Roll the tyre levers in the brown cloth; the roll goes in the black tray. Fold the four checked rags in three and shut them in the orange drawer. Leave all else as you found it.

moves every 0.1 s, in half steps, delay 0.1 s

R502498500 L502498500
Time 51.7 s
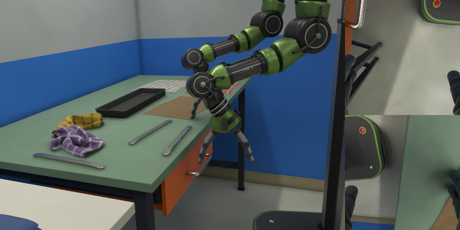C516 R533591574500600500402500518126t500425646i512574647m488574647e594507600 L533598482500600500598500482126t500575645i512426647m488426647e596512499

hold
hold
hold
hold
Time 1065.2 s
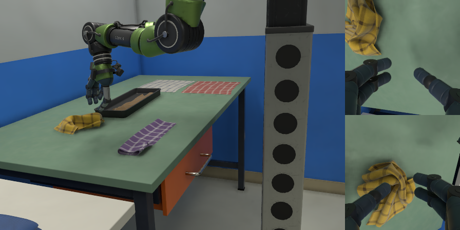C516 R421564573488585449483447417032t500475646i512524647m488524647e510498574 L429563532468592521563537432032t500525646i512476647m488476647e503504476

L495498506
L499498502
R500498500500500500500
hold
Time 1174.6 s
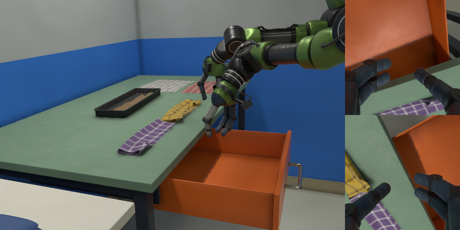C516 R530569555487599505572513432033t500474646i512524646m488524646e636506535 L525577485477597510424488437033t500525645i512476647m488475647e593505417

R469508493501492497500 L441496503488542496500
R465510493498490496500 L435498505488542496500
R460510493498488496500 L432500509488542496500
R458510492500488496500 L430500508490542496500
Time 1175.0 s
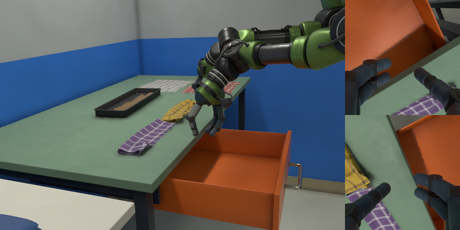C516 R525571554488599505576512436033t500474646i512524646m488524646e631506536 L516576485482598508411487457033t500525645i512476647m488475647e594505421

R456510492501488497500 L428500508490542496500
R458512492501490497500 L428500508491542495500
R458512492499490498500 L428498508492542497500
R458512492498490496500 L428498508492542497500
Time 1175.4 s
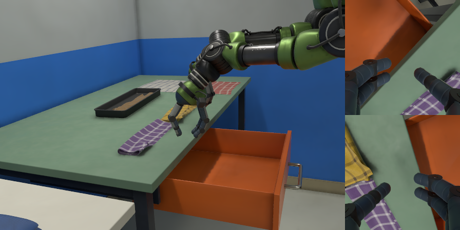C516 R518573553490599505580511441033t500474646i512524646m488524646e624507536 L504577487487599506403488481033t500525645i512476647m488475647e590506427

R458512492498488496500 L429498506491542495500
R458510492498488496500 L428498508491542495500
R456512492498488496500 L424500510493542494500
R450514495501488497500 L418504512494540496500
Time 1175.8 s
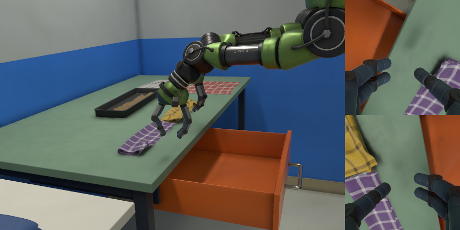C516 R511575551492600503584508446033t500474646i512524646m488524646e616506536 L492577488491600504401491505033t500525645i512476647m488475647e584507434

R434522503501488497500 L411512520495534498500
R420528511502490499500 L405522527496528500500
R418530517500490500500 L411526531498520501500
R429526517500492500500 L423524528498514501500
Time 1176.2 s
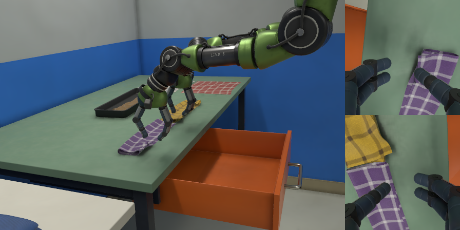C516 R500579552494600503587507452033t500474646i512524646m488524646e604504537 L477579491494600502403493524033t500526645i512476647m488475647e572506441

R449520513 L444518521500510500500
R467512509 L462510513
R484504504501498502500
R494500502 L493500503501502502500
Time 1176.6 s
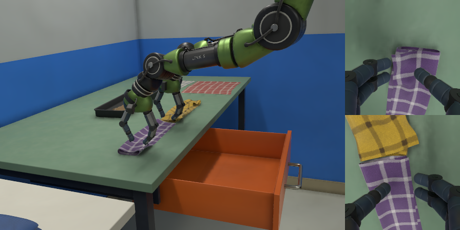C516 R491583554494600503589507454033t500474646i512524646m488524646e592500538 L467583495494600502405494529033t500526645i512476647m488475647e561503447

hold
hold
hold
R502502499 L502500499
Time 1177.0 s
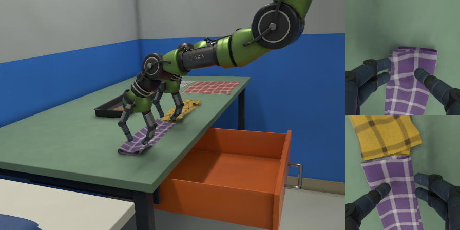C516 R490583554494600503589507455033t500474646i512524646m488524646e591500538 L467583495494600502405493530033t500526645i512476647m488475647e559502448

R502506499 L504504498
R504512498 L506512498
R504518500 L506518498
R504522500 L506522500
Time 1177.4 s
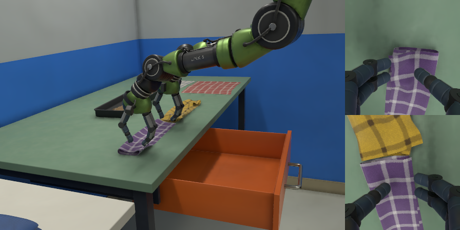C516 R490584554494600503589507455033t500474646i512524646m488524646e591500538 L467584495494600502405493530033t500526645i512476647m488475647e559502448

R504524500 L506524500
R504524500 L506524500
R504524500 L506524498
R504518500 L506520498
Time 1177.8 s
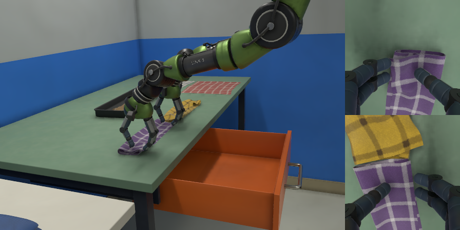C516 R491589554494600503589507455033t500474646i512524646m488524646e589499539 L468588495494600502405493530033t500526645i512476647m488475647e558502448

R504514500 L506514498
hold
hold
R502500499
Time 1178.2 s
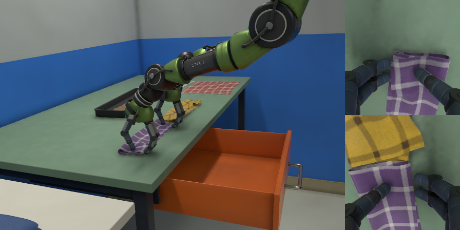C516 R491591554494600503589507455033t500474646i512524646m488524646e588499539 L468590495494600502405493530033t500526645i512476647m488476647e558502449

hold
hold
L502502499m500499500
R502502499i500500501 Li500499500
R502504499
Rm500501501 L500502500
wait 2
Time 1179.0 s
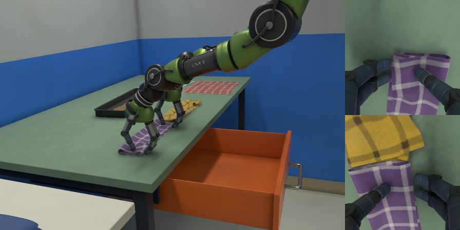C516 R491591554494600503589507455033t500474646i512524646m488524646e588498539 L468591494494600502405493530032t500526645i512476646m488476646e558502449

hold
Rt500506499i500495500m500495500 Lt500495500i500504500m500504500
R500504500 L500504500
Rt500506500i500495500 Lt500495500m500504500
Rt500504500i500495500m500496500 Lt500495500i500504500m500504500
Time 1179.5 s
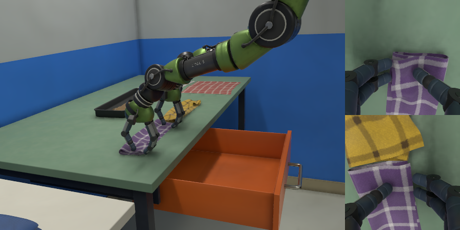C516 R491591554494600503589507455026t500478645i512521646m488521646e587498539 L468591495494600502405494530027t500522645i512478646m488478646e557501449

Rt500504500m500496500 L500502500t500495500m500504501
Rt500505500i500496500m500496500 Lt500495500i500504501
Rt500505500i500496500m500496500 Lt500494500i500504501m500504501
R503504501t500505500i500496500m500496500 Lt500494500i500505500m500505500
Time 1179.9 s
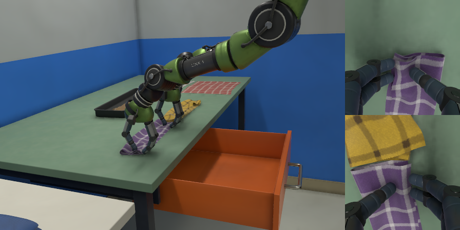C516 R491591554494600503589507455017t500483645i512517646m488517646e587498539 L468591495494600502405494530020t500518646i512481646m488480647e557501449

Rt500505500i500496500m500496500 Lt500494500i500506500m500506500
Rt500505500i500495500m500496500 Lt500494500i500506500m500506500
R504506500t500501500m500495500 Lt500494500i500506500m500506500
Ri500494500m500495500 Lt500498499i500506499m500507499
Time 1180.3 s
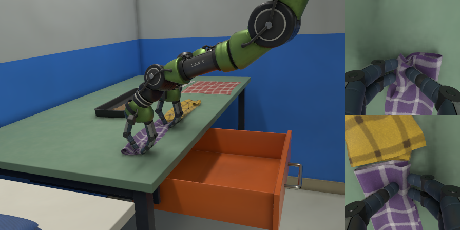C516 R490591554493600503589508455010t500487646i512515647m488514647e587498539 L468590495494600502405493530009t500512646i512487647m488485647e557501449

Ri500494500m500494500 Li500507499m500507499
R503506501i500494499m500494499 Li500507499m500507499
R503504501i500493499m500493499 Lm500507499
Ri500493499m500493499 Li500507499m500507499
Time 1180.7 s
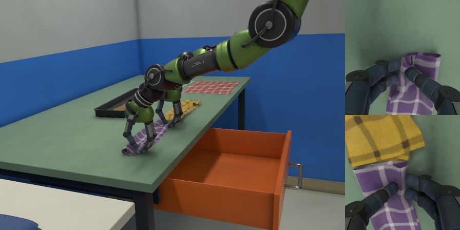C516 R491591554493600503589507455008t500486646i512512647m488510647e587498539 L468591495494600503405493530005t500512646i512491647m488489647e557501449

Lt500498499i500507499m500507499
Ri500493499m500493499 Li500507499m500508499
Ri500493499 Lt500498500i500502499m500508499
R503506501i500493499m500494499 Lt500498499i500504498m500504498
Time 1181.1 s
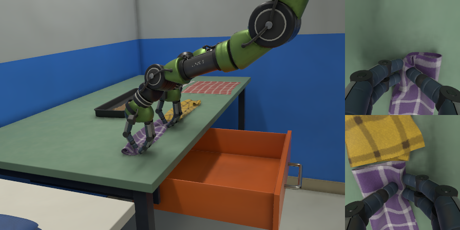C516 R491591554493600503589508455005t500485646i512508648m488505648e587498539 L468590495494600502405493530004t500514646i512494648m488493648e557501449

Ri500492499 Lt500492497i500508497m500507497
Rt500508497i500494497m500494497 Lt500487495i500511496m500510495
R503504501t500513495i500491495m500490495 Lt500484493i500513494m500512494
Rt500517493i500488494m500487494
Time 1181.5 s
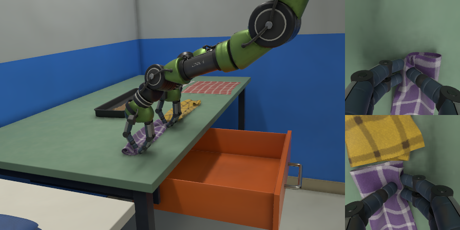C516 R491591554493600503589508455003t500484646i512505648m488503648e587498539 L468591495494600503405493530001t500513646i512495647m488494647e557501449

R503504501m500488494
Rt500512495i500491496 L501504497
R500504500
L499504498
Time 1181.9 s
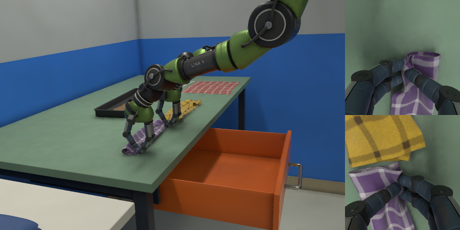C516 R491591555493600503589507455000t500489645i512502646m488502647e587498539 L468591495494600503405493530000t500511645i512495647m488495647e557501449

R499504503
L497502499
R499504503 L497504499t500487495
hold
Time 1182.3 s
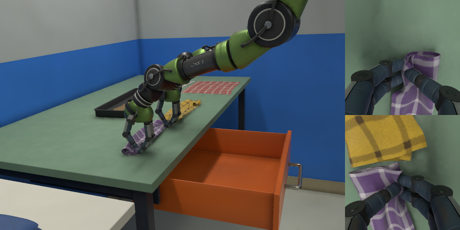C516 R490591555493600503589507455000t500489644i512503646m488502647e587498539 L468591495494600502405493530000t500511645i512495647m488495647e557501449

R499504503
L498504501
hold
R501504502 L497504499
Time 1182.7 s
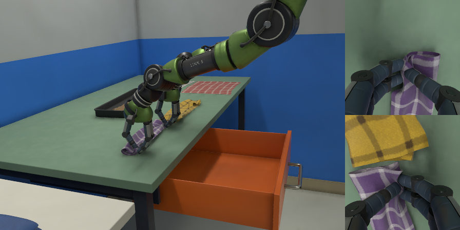C516 R490591555493600503589507455000t500489644i512503646m488502647e586498539 L467591495494600502405493530000t500511645i512495647m488495647e556501449

R501504502 L497502499
R499506503
hold
L500504500
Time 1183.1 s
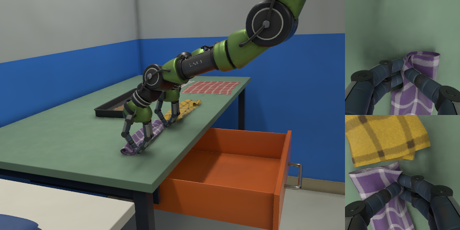C516 R489591555493600503589508455000t500489644i512503646m488502647e586497539 L467590495494600502405493530000t500511645i512495647m488495647e556501450

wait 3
R504500500 L502498499
R504492500501500502500 L502492499502500504500
R505478502503500507500 L504480498503500507500
R507464501505502511500 L504466498505500513500
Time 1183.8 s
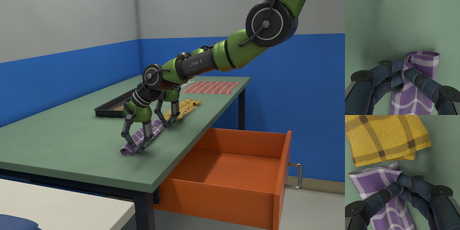C516 R489591555493600503589508455000t500489644i512502646m488502647e586498539 L467590495493600503405493530000t500511645i512495647m488495647e556501449

R510452498507502517500 L508454499507500517500
R514448496508500520500 L512450497508498520500
R517450495510500524500 L512450497510498524500
R517452495510500524500 L512454497510500524500
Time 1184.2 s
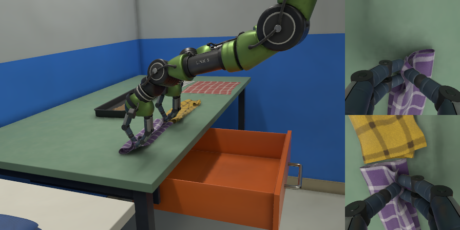C516 R490584555484598507587518455000t500490644i512502646m488502647e598502538 L467583495484598507406482529000t500511645i512494647m488496646e566504444

R516462496508500520500 L508462499508500520500
R510472498506500515500 L506472500507500517500
R506484500504500509500
hold
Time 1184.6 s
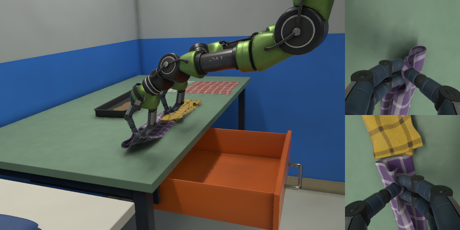C516 R492578555474596511585528456000t500490644i512502646m488502647e604504537 L468578495474596511408472528000t500511645i512494647m488496646e571505442

hold
hold
hold
R502504499499500498500 L502502499499500498500
R500510500498500494500 L502508499498500494500
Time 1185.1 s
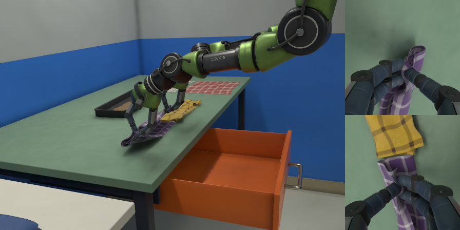C516 R492577555472595512584530456000t500490644i512502646m488502647e606504537 L468577495472595511409469527000t500511645i512494647m488496646e572506441

R498522501495500487500 L498520501495500487500
R494530500492500482500 L496530502492500482500
R492538501491500478500 L496538500491500478500
R492540501491500478500 L494542500491500478500
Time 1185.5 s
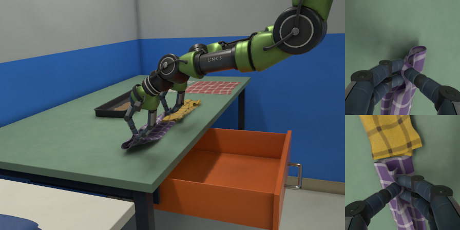C516 R492580555477597510586525455000t500490644i512502646m488502647e602503537 L468580495477597509407475528000t500511645i512494647m488496646e569505443

R494540500491500478500 L496542500491500478500
R498536501492500482500 L497540499492500482500
R500526500494500485500 L499532498494500485500
R502518499496500491500 L500522500496500491500
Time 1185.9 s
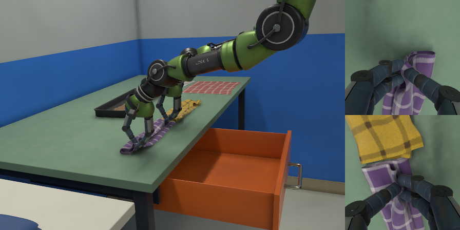C516 R491588555491599504588510454000t500490644i512502646m488502647e591500538 L467588495490599504405489529000t500511645i512494647m488496646e559502448

R502508499498500494500 L500510500498500494500
L502504499
R502500499
hold
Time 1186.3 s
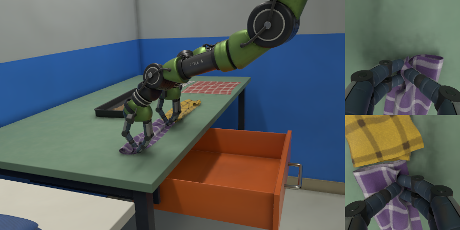C516 R491589555494600503589507454000t500490644i512502646m488502647e588499539 L467590495494600502405493529000t500511645i512494647m488496646e557501449

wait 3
Rt500508496i500495497m500493496
Rt500495499i500509500m500508499
Rt500481501i500521501m500523500
Rt500476502i500527501m500527500
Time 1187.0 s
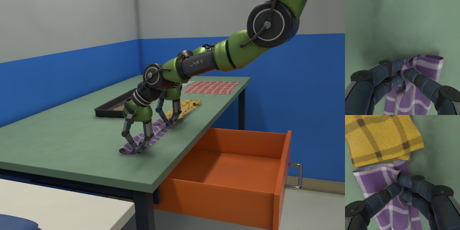C516 R491590555494600503589507454000t500489644i512504645m488503646e588499539 L467590495494600502405493529000t500511645i512494647m488496646e557501449

Ri500523501m500523501
Rm500514500
Rt500497500
hold
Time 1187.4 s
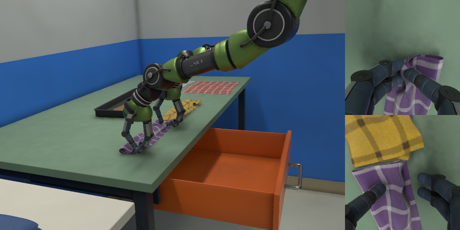C516 R491590555494600503589507454047t500467646i512531647m488530647e588499539 L467590495494600502405493529000t500511645i512494647m488496646e557501449

Rm500501500
R501498502
R501496502
hold
R500496500
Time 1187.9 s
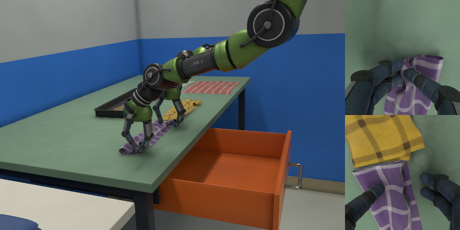C516 R491589555494600503589507454050t500466646i512533647m488533647e588499539 L467590495494600502405493529000t500511645i512494647m488496646e557501449

R500496500
R498496501
R499494503
hold
hold
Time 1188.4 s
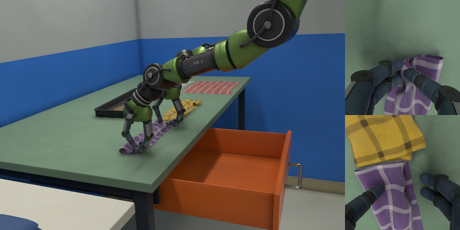C516 R490589555494600503589507454050t500466646i512533647m488533647e588498539 L467590495494600502405493529000t500511645i512494647m488496646e557501449

R500496500
R500496500
hold
hold
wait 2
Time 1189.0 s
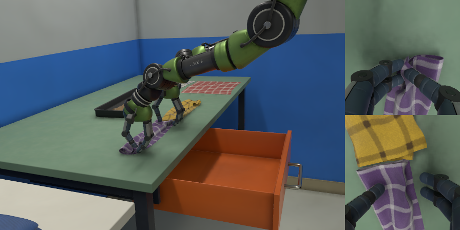C516 R490588555494600503589507454050t500466646i512533647m488533647e588498539 L467590495494600502405493529000t500511645i512494647m488496646e557501449

R500500500
R500504500
R498510501
R496516502
R497516503
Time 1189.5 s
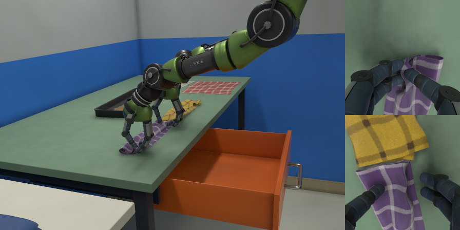C516 R490590556494600503589507454050t500466646i512533647m488533647e587498539 L467590495494600502405493529000t500511645i512494647m488496646e557501449

R497512503
hold
hold
hold
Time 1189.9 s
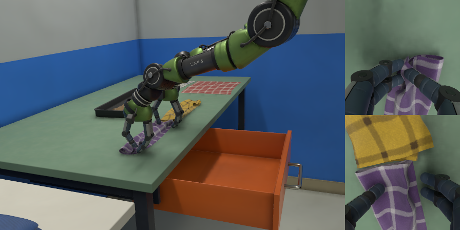C516 R489591556494600503589506454050t500466646i512533646m488533646e584497539 L467590495494600502405493529000t500511645i512494647m488496646e557501449

hold
Ri500499500
Rm500499500
R503504501
hold
R503502501
Ri500498501
Rm500498501
hold
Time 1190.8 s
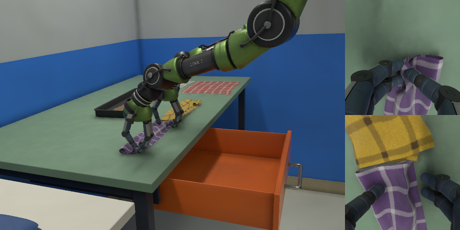C516 R489591556495600503589506454051t500466646i512534646m488533646e584497540 L467590495494600502405493529000t500511645i512494647m488496646e557501449

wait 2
Rt500505500i500494500m500494500
hold
Rt500505500
Rt500505500i500495500m500494500
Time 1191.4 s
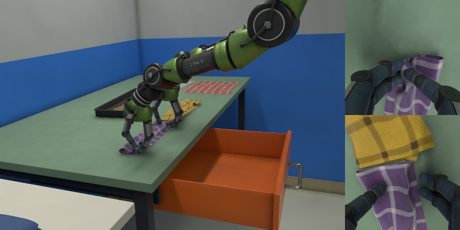C516 R489591556495600503589506454043t500470646i512530647m488529647e584497539 L467590495494600502405493529000t500511645i512494647m488496646e557501449

Rt500505500i500495500
Rt500505500i500495500m500495500
Rt500506500i500495500m500495500
R502504499t500506500i500495500m500495500
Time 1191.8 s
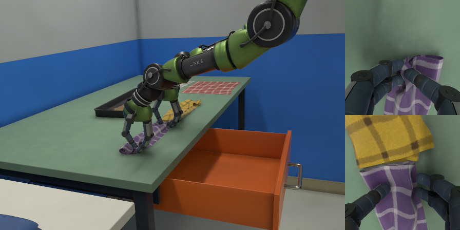C516 R489591556494600503589506454034t500475646i512526647m488524647e584497539 L467590495494600502405493529000t500511645i512494647m488496646e557501449

Rt500506500i500495500m500495500
Rt500506500i500495500m500495500
Rt500506500i500495500m500495500
Rt500506500i500495500m500495500
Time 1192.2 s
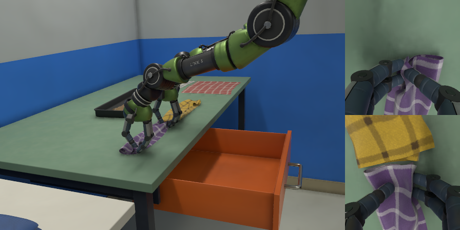C516 R488591556494600503589507454021t500481646i512521647m488519647e584497539 L467590495494600502405493529000t500511645i512494647m488496646e557501449

R504504500t500506500i500495500m500494500
Rt500506500i500495500m500494500
R506506500t500507500i500495500m500494500
Rt500501500i500495500m500494500
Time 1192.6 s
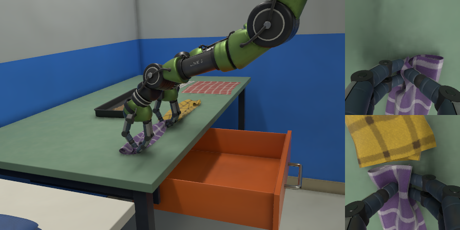C516 R488591556493600503589507454011t500486646i512516647m488514647e584497539 L467590495494600502405493529000t500511645i512494647m488496646e557501449

Rt500500499i500495500m500494499
Ri500494500m500493499
Ri500494499m500493499
Ri500494499
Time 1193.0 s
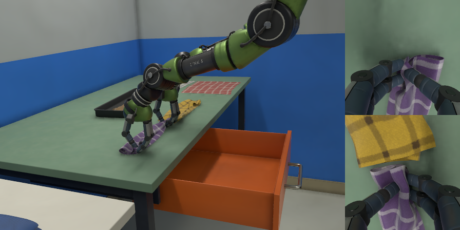C516 R488591556493600503589507454006t500487646i512512647m488509647e584497539 L467590495494600502405493529000t500511645i512494647m488496646e557501449

Ri500493499m500493499
R503504501t500501500
Rt500501500i500493499m500494499
Ri500493499
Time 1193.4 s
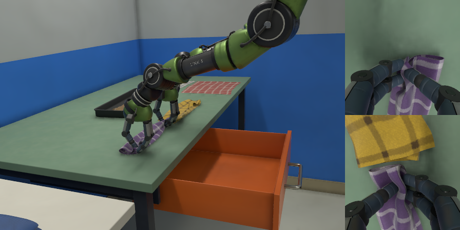C516 R488591556494600503589507454004t500486646i512508648m488505648e584497539 L467590495494600502405493529000t500511645i512494647m488496646e557501449

Ri500492499
R504504500t500505498i500495498m500495498
Rt500510496i500492496m500491496
Rt500515494i500489494m500488494
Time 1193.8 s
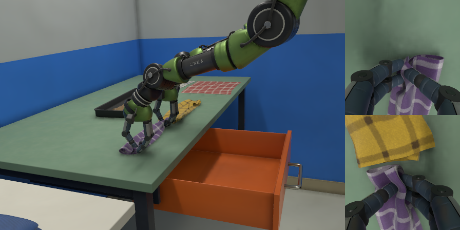C516 R488591556494600503589507454001t500486646i512505648m488503647e584497539 L467590495494600502405493529000t500511645i512494647m488496646e557501449

Rm500488494
hold
R503504501
hold
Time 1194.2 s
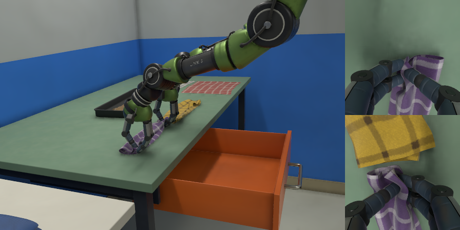C516 R488591556494600503589507454000t500488645i512503646m488502647e584497539 L467590495494600502405493529000t500511645i512494647m488496646e557501449

R501504502
hold
hold
R503504503
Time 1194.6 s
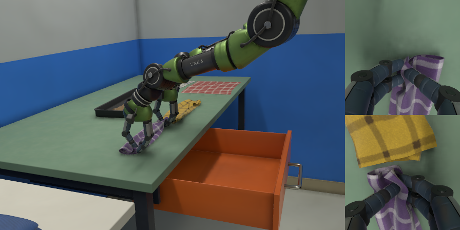C516 R488591556494600503589507454000t500489645i512503646m488502647e584496540 L467590495494600502405493529000t500511645i512494647m488496646e557501449

R503504503
R502506504
hold
R503504501
R503504501
